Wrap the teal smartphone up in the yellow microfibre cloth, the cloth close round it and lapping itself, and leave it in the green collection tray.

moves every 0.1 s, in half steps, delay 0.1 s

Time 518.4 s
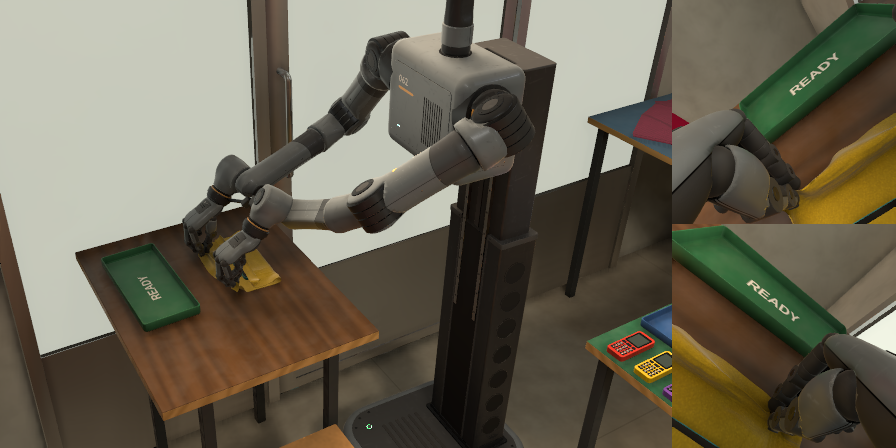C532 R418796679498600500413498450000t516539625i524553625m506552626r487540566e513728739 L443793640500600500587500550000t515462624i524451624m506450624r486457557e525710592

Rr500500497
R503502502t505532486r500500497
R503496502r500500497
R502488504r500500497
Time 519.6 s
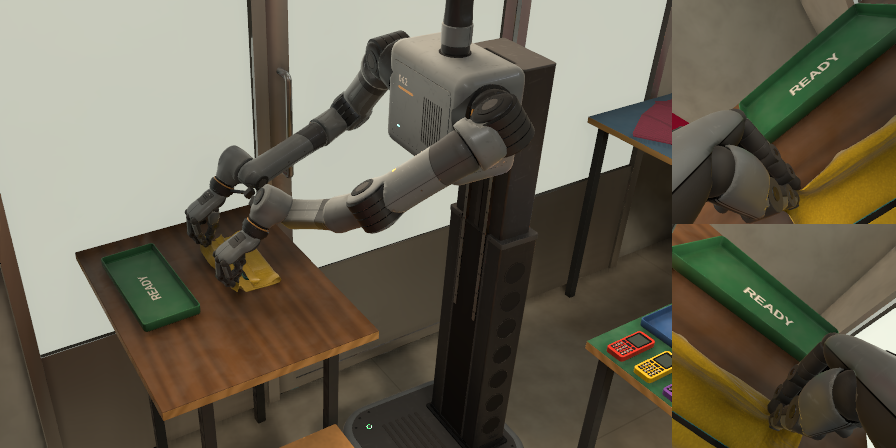C532 R421790680499600500413499450000t516540625i524549624m506552626r487542557e515726743 L443793640500600500587500550000t515462624i524451624m506450624r486457557e525710592

hold
hold
R505488507 L509490505
R516472515 L523472513
R530466527 L538464520
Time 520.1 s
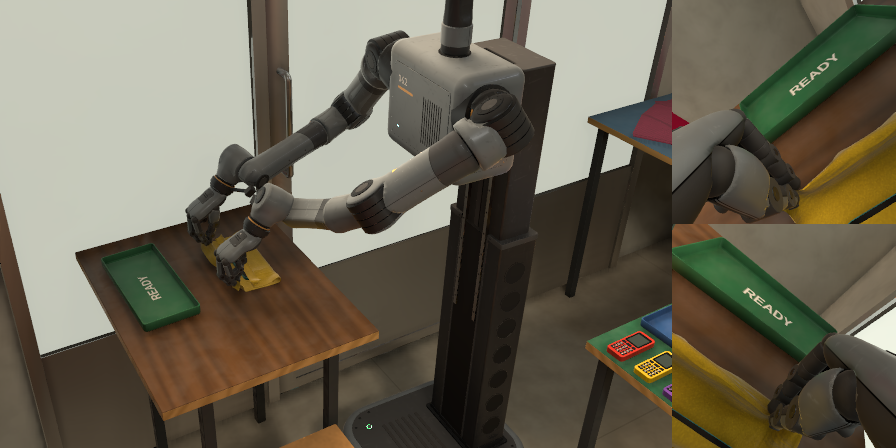C532 R421789681499600500413499450000t516540625i524549624m506552626r486543556e515726743 L444791640500600500587500550000t515462624i524451624m506450624r486457557e525710591

R542474534 L550470527
R550488537 L556486532
R553502537 L556502532e507506495
R547516535 L552518528
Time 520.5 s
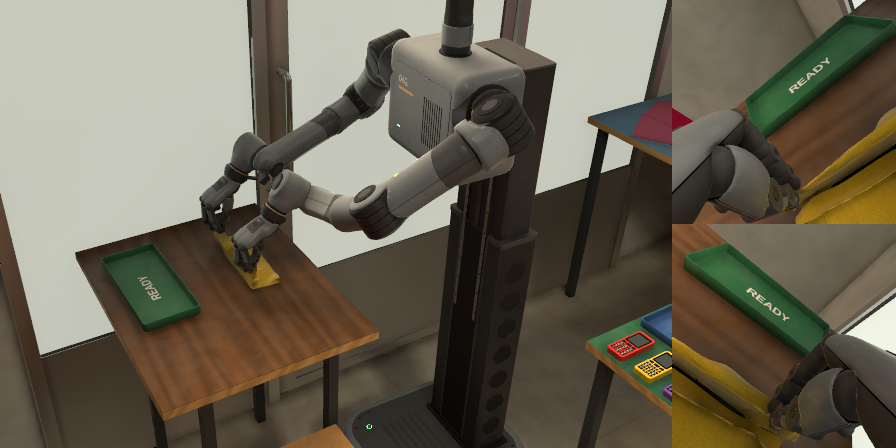C532 R431784687499600500413499450000t516541625i524549624m506552626r486543556e523722751 L455786647499600500587501550000t515462624i524451624m506450624r486457557e526711587

R539528528 L545528523
R528532522 L535532517
R518530517 L523532510
R508522509 L510524503t505470487
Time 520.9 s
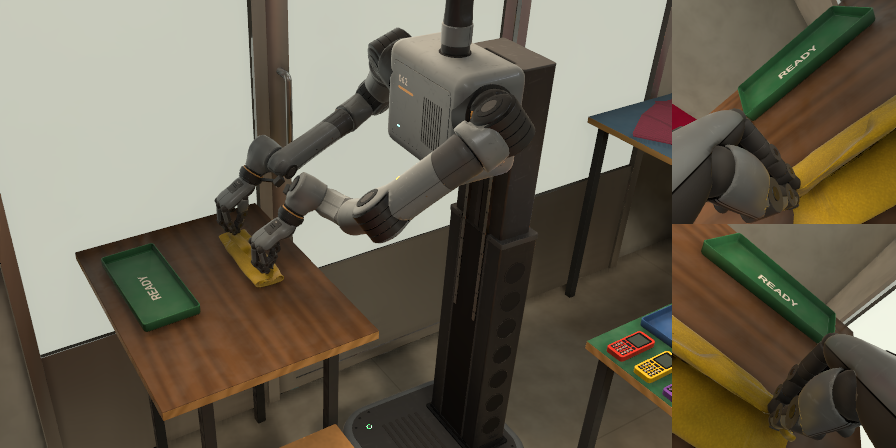C532 R438790693499600500413499450000t516541625i524549624m506552626r486543556e532720754 L463792652499600500587501550000t515462624i524451624m506450624r486457557e528714588

L503510500
L500504497
hold
hold
hold
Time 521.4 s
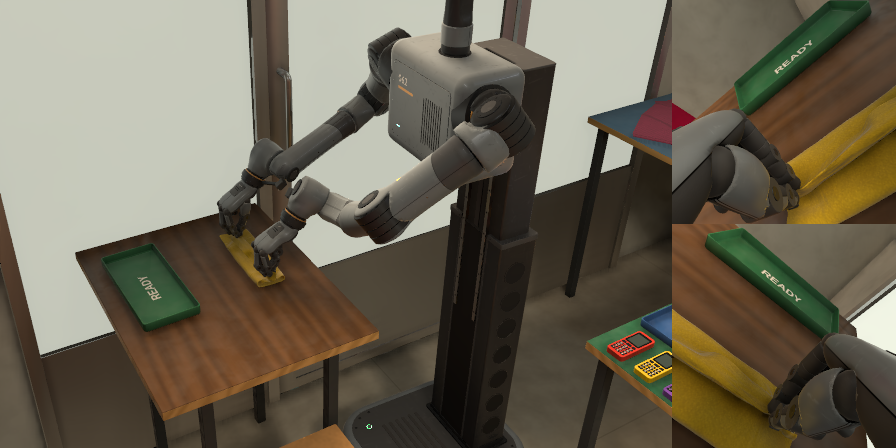C532 R439792693499600500413499450000t516541625i524549624m506552626r486543556e533720754 L464794652499600500587500550000t515462624i524451624m506450624r486457557e528715590

hold
hold
hold
hold
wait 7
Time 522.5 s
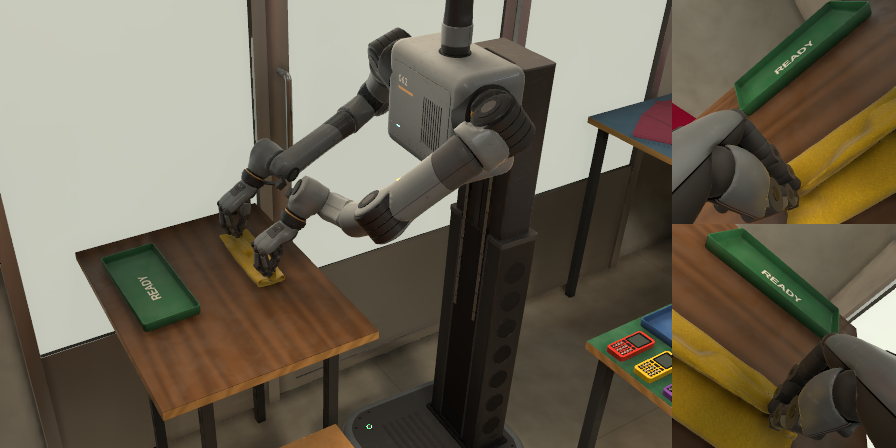C532 R439792693499600500413499450000t516541625i524549624m506552626r486543556e533720754 L464794652499600500587500550000t515462624i524452624m506450624r486457557e528715590

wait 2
R503500505t504525489i499493497m500488493r500500501 L504500498t505473489i499510496m500509495
R507498508t501498500i501516504m500512502r500499504 L509498502t503490495i500497500m500497498r500501504
R508494509t500467502i504539504m500536503r500500507 L510496503t502511499i502481501m500486500r500503507
R509490507t497447499i505551500m500548500r500498509 L512490504t501520500i502475501m500481501r500501506
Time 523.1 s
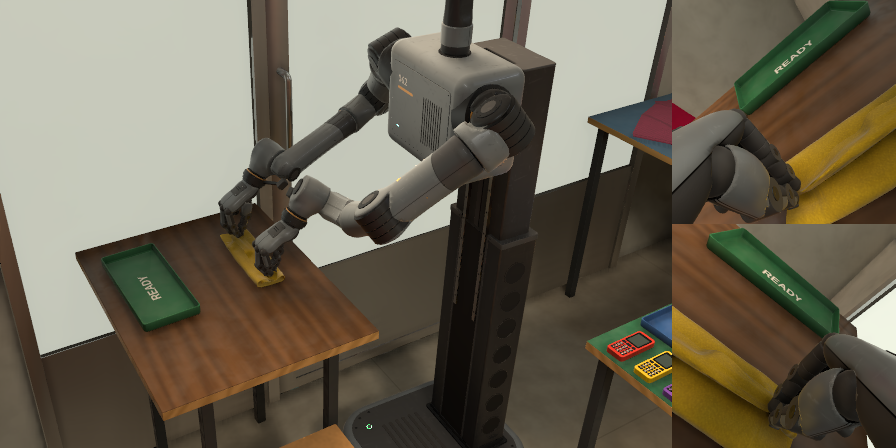C532 R440792694499600500413499450000t517542624i524552625m506554626r487542557e534720754 L465794653500600500587500550000t515461624i524451624m506449624r487458557e529715590

R511484506t500452497i504539496 L511484506t501521501i502476499m500477501r500500506
R511478506t501472495i502522495m500520497 L511478506t500514500i501487499m500486501r500500504
R510474503m500511497e505480517 L510470503t500505499e494488488
R511470496 L512464494t500502500i500499500m500499500
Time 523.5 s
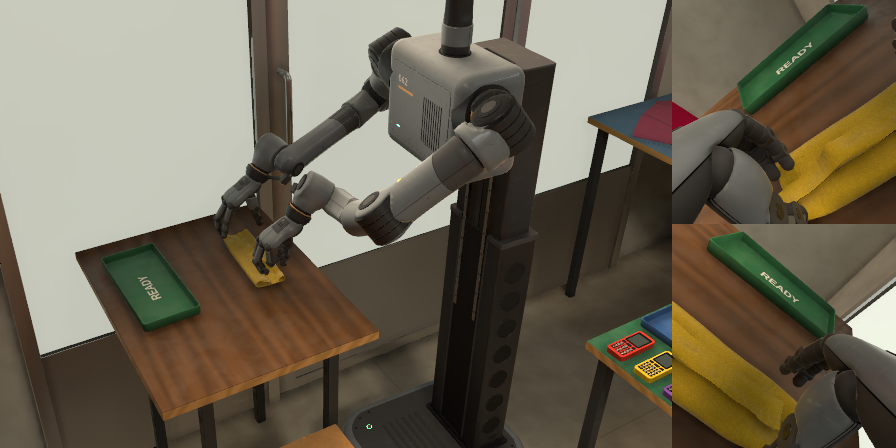C532 R442788695499600500413499450094t516491623i529602624m506601627r487540566e536718756 L468790654500600500587500550037t517480624i526426625m506426624r487459565e529715588

R516474480 L515468471
R522484459 L518474448
R527494440 L521478425e516484423
R528500430 L523482413e522480418
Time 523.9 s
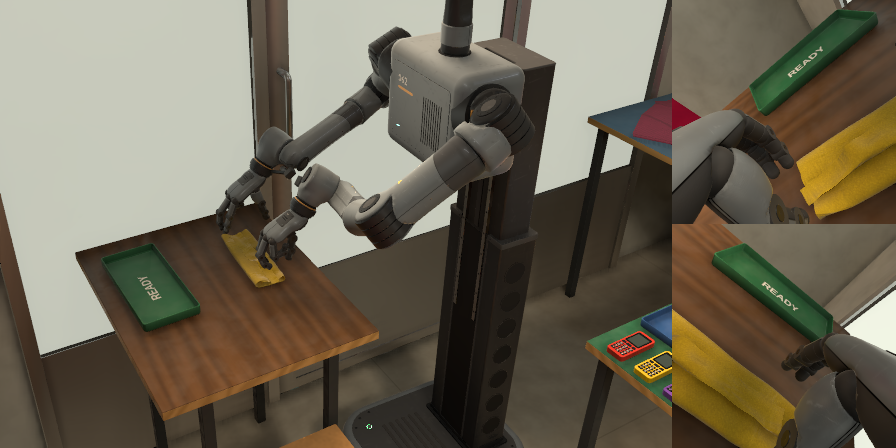C532 R446783692499600500413499450096t517487622i529606623m506607625r487540566e537717757 L471784649500600500587501550040t517482624i526425625m506425625r487460566e529713580

R526504432 L522486418e526480423
R522504441 L519488431e526480436
R518506455 L515492446
R513504467 L511494460
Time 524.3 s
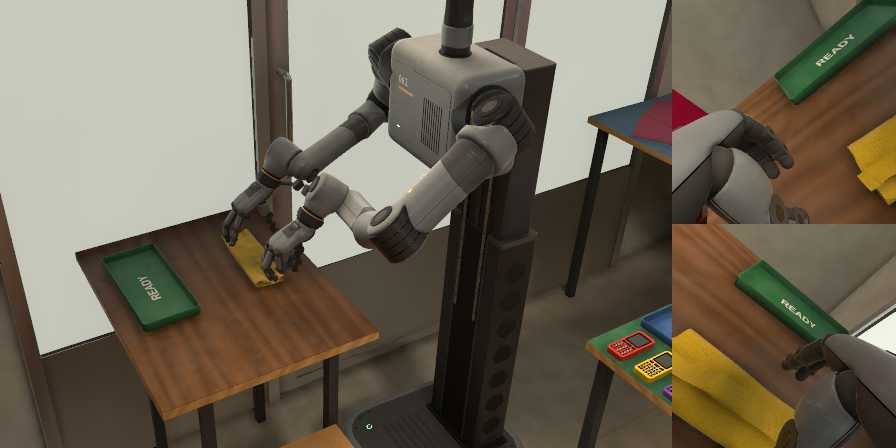C532 R451784677499600500413499450096t517487622i529606623m506607625r487540566e539724750 L476780631500600500587500550040t517482624i526425625m506425625r487460566e534709564

R509502482 L507496478
hold
hold
hold
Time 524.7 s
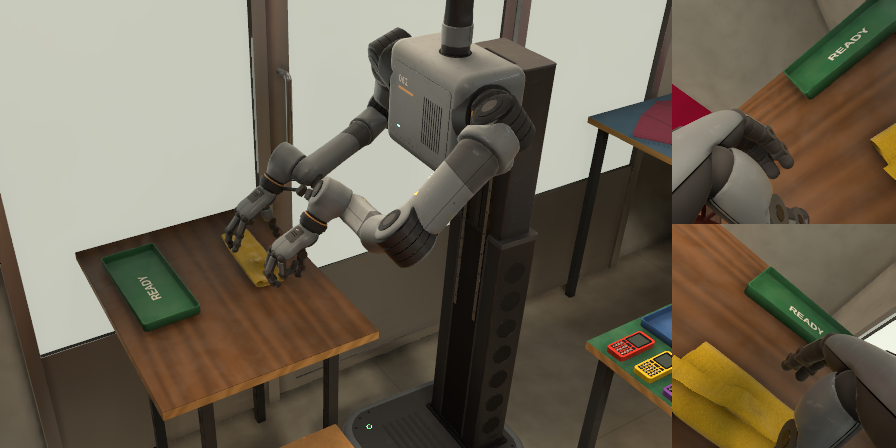C532 R453784673499600500413499450096t517487622i529606623m506607625r487540566e539727747 L477779626500600500587500550040t517482624i526425625m506425625r487460566e537707559

hold
hold
hold
hold
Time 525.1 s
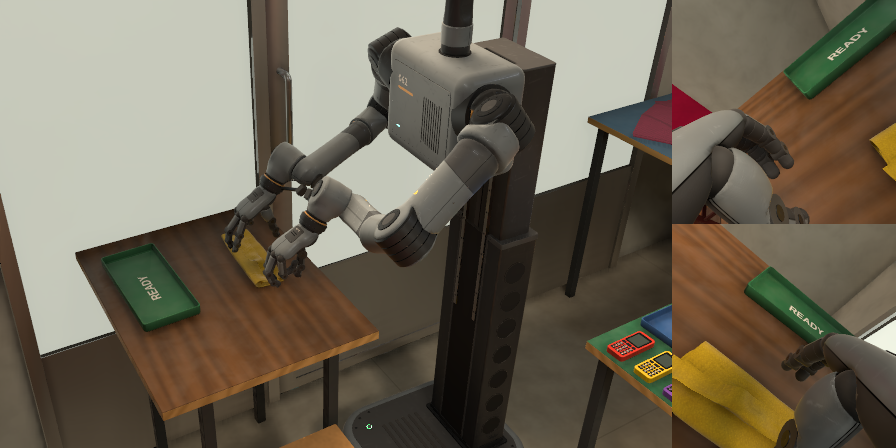C532 R453784673499600500413499450096t517487622i529606623m506607625r487540566e539726747 L477779626500600500587500550040t517482624i526425625m506425625r487460566e537707559

hold
hold
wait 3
R500522500500502500500
R500544500
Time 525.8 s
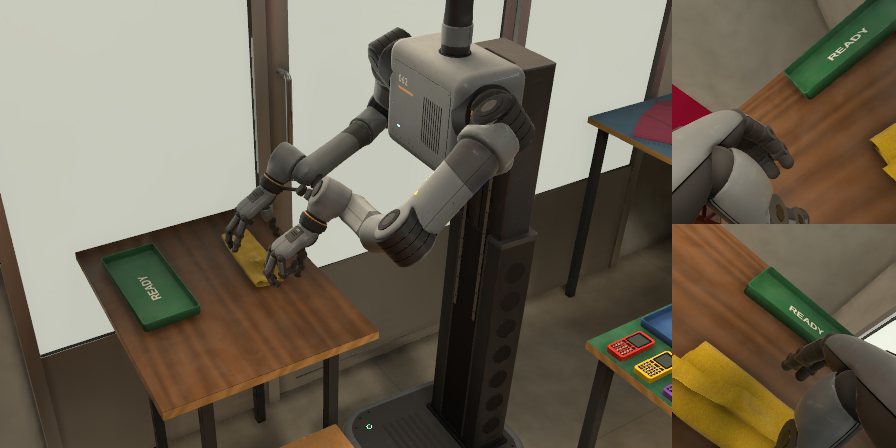C532 R453784673499600500413499450096t517487622i529606623m506607625r487540566e539726747 L477779626500600500587500550040t517482624i526425625m506425625r487460566e537707559

R498550499500502500500
R497546500
R500540500500502500500
R502530501
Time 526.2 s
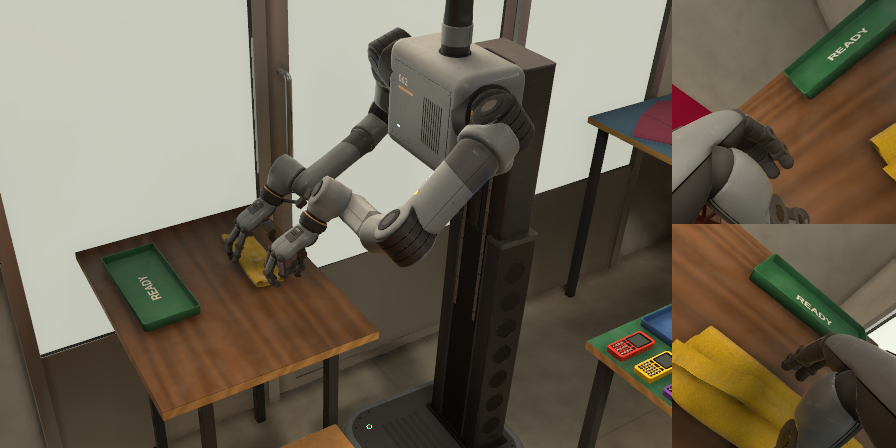C532 R453794673499600500412499452096t517487622i529606623m506607625r487540566e540729744 L477779626500600500587500550040t517482624i526425625m506425625r487460566e537707559

R502514501
R502508501
hold
hold
